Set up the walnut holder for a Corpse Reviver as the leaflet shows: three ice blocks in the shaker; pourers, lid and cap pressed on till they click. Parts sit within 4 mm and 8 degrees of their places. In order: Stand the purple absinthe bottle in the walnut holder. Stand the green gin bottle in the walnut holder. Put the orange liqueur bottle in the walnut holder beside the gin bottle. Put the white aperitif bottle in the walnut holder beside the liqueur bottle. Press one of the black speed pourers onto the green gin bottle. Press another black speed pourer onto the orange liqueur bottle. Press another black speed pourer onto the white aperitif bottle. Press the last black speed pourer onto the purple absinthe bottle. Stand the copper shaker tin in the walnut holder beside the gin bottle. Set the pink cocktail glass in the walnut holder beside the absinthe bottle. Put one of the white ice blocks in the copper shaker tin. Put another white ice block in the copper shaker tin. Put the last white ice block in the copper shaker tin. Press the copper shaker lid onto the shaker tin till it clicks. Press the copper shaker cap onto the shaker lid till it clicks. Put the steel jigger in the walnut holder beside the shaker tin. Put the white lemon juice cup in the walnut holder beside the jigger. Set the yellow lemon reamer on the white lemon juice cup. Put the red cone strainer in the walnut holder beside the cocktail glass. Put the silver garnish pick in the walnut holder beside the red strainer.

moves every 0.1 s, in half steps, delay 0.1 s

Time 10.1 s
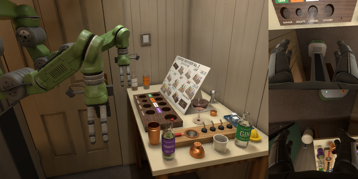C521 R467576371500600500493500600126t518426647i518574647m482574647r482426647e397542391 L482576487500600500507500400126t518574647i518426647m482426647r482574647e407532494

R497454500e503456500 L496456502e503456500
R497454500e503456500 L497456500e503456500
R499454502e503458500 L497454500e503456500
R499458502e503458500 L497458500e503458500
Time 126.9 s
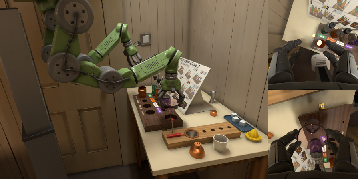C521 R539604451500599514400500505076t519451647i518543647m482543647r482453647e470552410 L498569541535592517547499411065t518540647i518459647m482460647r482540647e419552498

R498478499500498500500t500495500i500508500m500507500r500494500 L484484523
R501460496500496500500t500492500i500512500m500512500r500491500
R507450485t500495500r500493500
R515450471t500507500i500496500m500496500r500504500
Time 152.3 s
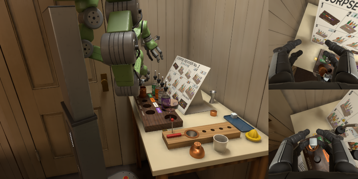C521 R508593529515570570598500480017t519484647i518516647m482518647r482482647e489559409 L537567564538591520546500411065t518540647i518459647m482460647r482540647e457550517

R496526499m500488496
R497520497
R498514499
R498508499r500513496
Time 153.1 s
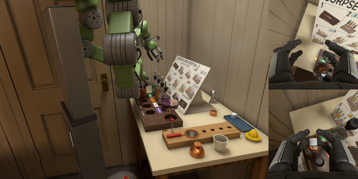C521 R506601530514570570598500480017t519484647i518516647m482518647r482482647e489561409 L537567564538591520546500411065t518540647i518459647m482460647r482540647e457550517

Rr500513495
hold
Rm500486495
R498500496
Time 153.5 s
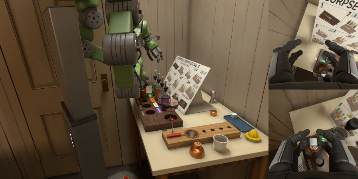C521 R506601530514570570598500480017t519484647i518516647m482518647r482483647e489561409 L537567564538591520546500411065t518540647i518459647m482460647r482540647e457550517

Rr500514495
hold
R498498499m500486494r500514494
hold
Rm500485494
hold
Rt500494500i500506500m500491495r500509495
R498498499502502501500t500489500i500511500m500498496r500502496
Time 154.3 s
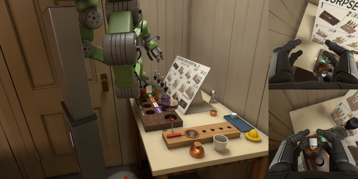C521 R506601529514570570598500480017t519484647i518516647m482517647r482482646e489561409 L537567564538591520546500411065t518540647i518459647m482460647r482540647e457550517

Rt500489500i500512500m500501497r500499497
Ri500508500m500503498r500497498
R498500499499502502500m500504499r500496499
Rm500505500r500495500
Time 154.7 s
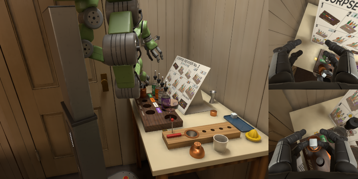C521 R506601529515569570598501479040t519472647i518528647m482520644r482480644e489561409 L537567564538591520546500411065t518540647i518459647m482460647r482540647e457550517

Rm500507503r500493503
R497498497502500501500m500507503r500494503
R498488496t500499500i500501500r500495503
R500470497500498497500m500503501r500497501
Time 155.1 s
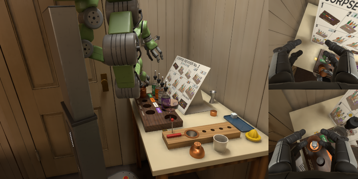C521 R506601529514570570598502478041t519472647i518528647m482526646r482474646e489561409 L537567564538591520546500411065t518540647i518459647m482460647r482540647e457550517

R503442497
R510416490500502497500
R526400480501512498500
R545398472503520500500e496484502
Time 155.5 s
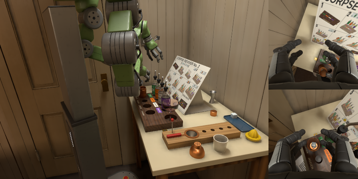C521 R507589528515569570598500478042t519471647i518529647m482529647r482471647e489558409 L537567564538591520546500411065t518540647i518459647m482460647r482540647e457550517

R564406462504526498500e494492501
R579418450504532498500e493506502 Le500498500
R588432445504536498500e492504504
R595444443503536497500e487498503
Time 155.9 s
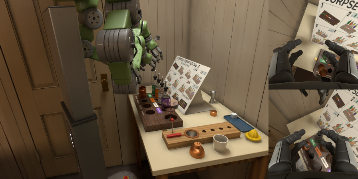C521 R520569521528567568592501462042t519471647i518529647m482529647r482471647e487556408 L537567564538591519546500411065t518540647i518459647m482460647r482540647e457550517

R599452441504536495500
R603458439504536495500
R603464439503536497500
R605468441504536495500
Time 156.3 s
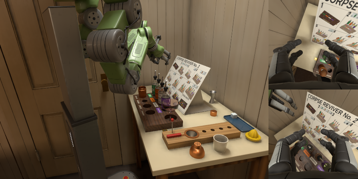C521 R545558507548565560578500437042t519471647i518529647m482529647r482471647e484555410 L537567564538590520546500411065t518540647i518459647m482460647r482540647e457550517

R607472440502538494500
R609476439502538494500
R607480437502536494500
R606488436502538494500
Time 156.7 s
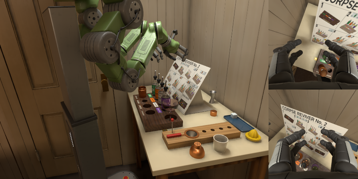C521 R568552494563562547559500419042t519471647i518529647m482529647r482471647e486554417 L537567564538590520546500411065t518540647i518459647m482460647r482540647e457550517

R605494433502538494500
R605500431502538494500
R603510429502540494500
R599518428502540494500
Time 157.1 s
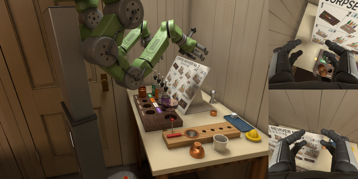C521 R588551482574559532539500408042t519471647i518529647m482529647r482471647e491555421 L537567564538590520546500411065t518540647i518459647m482460647r482540647e457550517

R596532429499536494500
R589548431499530494500
R579568438501522496500
R563588451500514497500
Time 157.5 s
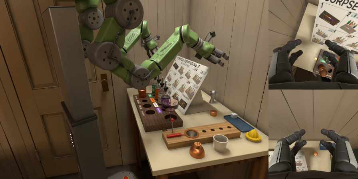C521 R612559465582557511513500401042t519471647i518529647m482529647r482471647e499557425 L537567564538590520546500411065t518540647i518459647m482460647r482540647e457550516

R547604461
R536616468
R527622473
R522624479
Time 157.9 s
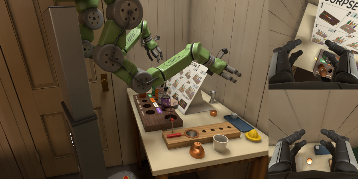C521 R622582457582557507509500400042t519471647i518529647m482529647r482471647e500563425 L537567564538590520546500411065t518540647i518459647m482460647r482540647e457550516

R519620482
R515612484
R510594488
R506572492
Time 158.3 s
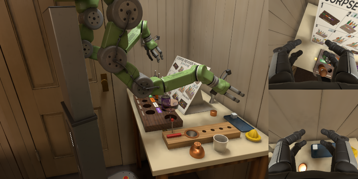C521 R626604454582556507509500400042t519471647i518529647m482529647r482471647e501566425 L537567564538590520546500411065t518540647i518459647m482460647r482540647e457550516

R502542494
hold
R498502499
hold
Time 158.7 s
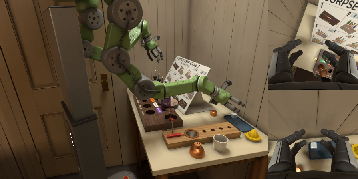C521 R627614453583556507509500400042t519471647i518529647m482529647r482471647e502568425 L537567564538591520546500411065t518540647i518459647m482460647r482540647e457550516

hold
R498512499
R500526497
R498536499
